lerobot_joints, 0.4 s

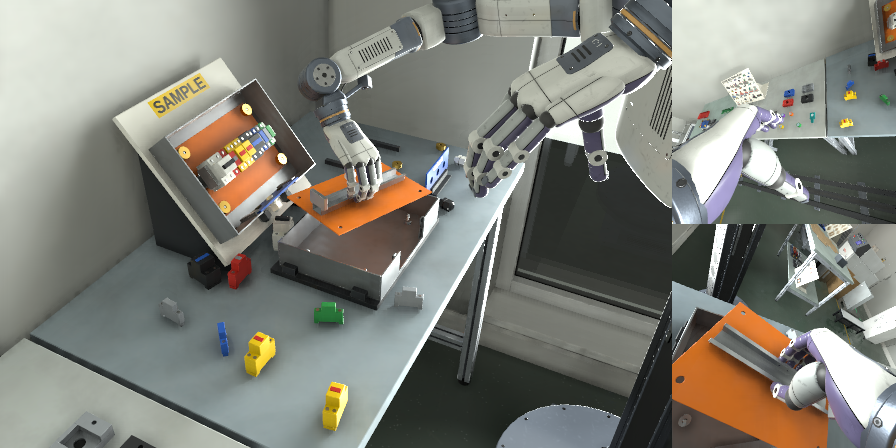R joints 76 40 -91 68 120 -85 -106, 541 -219 142, 0 1 -100, -63 78 0, 24, tips 15 27 123, 22 67 125, 4 66 125, -12 68 122, -28 65 110. L joints 11 114 22 123 105 -74 40, 415 333 514, 0 0 -100, -100 0 0, 96, tips 15 12 123, 21 -106 124, 4 -106 125, -13 -107 122, -28 -104 102. Torso joints 781. Base. Camera 624 859 837, -3 -81 -59, -100 3 0
{"right_j1.pos": 75.8, "right_j2.pos": 39.7, "right_j3.pos": -91.0, "right_j4.pos": 68.3, "right_j5.pos": 120.3, "right_j6.pos": -84.7, "right_j7.pos": -105.9, "right_grip.pos": 25, "right_thumb_x.pos": 15.0, "right_thumb_y.pos": 27.1, "right_thumb_z.pos": 123.4, "right_index_x.pos": 21.6, "right_index_y.pos": 66.6, "right_index_z.pos": 124.9, "right_middle_x.pos": 4.1, "right_middle_y.pos": 66.2, "right_middle_z.pos": 124.7, "right_ring_x.pos": -12.5, "right_ring_y.pos": 68.4, "right_ring_z.pos": 121.6, "right_little_x.pos": -27.8, "right_little_y.pos": 64.5, "right_little_z.pos": 109.6, "left_j1.pos": 10.9, "left_j2.pos": 114.0, "left_j3.pos": 22.1, "left_j4.pos": 122.5, "left_j5.pos": 105.3, "left_j6.pos": -73.8, "left_j7.pos": 40.2, "left_grip.pos": 100, "left_thumb_x.pos": 15.0, "left_thumb_y.pos": 12.0, "left_thumb_z.pos": 123.1, "left_index_x.pos": 21.1, "left_index_y.pos": -105.6, "left_index_z.pos": 124.2, "left_middle_x.pos": 4.0, "left_middle_y.pos": -106.2, "left_middle_z.pos": 125.3, "left_ring_x.pos": -12.6, "left_ring_y.pos": -106.9, "left_ring_z.pos": 121.5, "left_little_x.pos": -28.1, "left_little_y.pos": -104.4, "left_little_z.pos": 102.2, "t1.pos": 780.7, "forward.pos": 0.0, "left.pos": 0.0, "turn_left.pos": 0.0}

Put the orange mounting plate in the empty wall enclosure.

{"right_j1.pos": 72.0, "right_j2.pos": 31.3, "right_j3.pos": -93.0, "right_j4.pos": 57.0, "right_j5.pos": 115.5, "right_j6.pos": -90.6, "right_j7.pos": -124.0, "right_grip.pos": 9, "right_thumb_x.pos": 15.4, "right_thumb_y.pos": 53.2, "right_thumb_z.pos": 114.4, "right_index_x.pos": 20.7, "right_index_y.pos": 50.3, "right_index_z.pos": 119.9, "right_middle_x.pos": 4.4, "right_middle_y.pos": 60.4, "right_middle_z.pos": 123.0, "right_ring_x.pos": -12.2, "right_ring_y.pos": 63.8, "right_ring_z.pos": 120.0, "right_little_x.pos": -27.8, "right_little_y.pos": 64.5, "right_little_z.pos": 109.6, "left_j1.pos": 11.1, "left_j2.pos": 113.8, "left_j3.pos": 22.0, "left_j4.pos": 122.5, "left_j5.pos": 105.3, "left_j6.pos": -73.9, "left_j7.pos": 40.2, "left_grip.pos": 100, "left_thumb_x.pos": 15.0, "left_thumb_y.pos": 12.0, "left_thumb_z.pos": 123.1, "left_index_x.pos": 21.1, "left_index_y.pos": -105.6, "left_index_z.pos": 124.2, "left_middle_x.pos": 4.0, "left_middle_y.pos": -106.2, "left_middle_z.pos": 125.3, "left_ring_x.pos": -12.6, "left_ring_y.pos": -106.9, "left_ring_z.pos": 121.5, "left_little_x.pos": -28.2, "left_little_y.pos": -104.4, "left_little_z.pos": 102.2, "t1.pos": 780.6, "forward.pos": 0.0, "left.pos": 0.0, "turn_left.pos": 0.0}
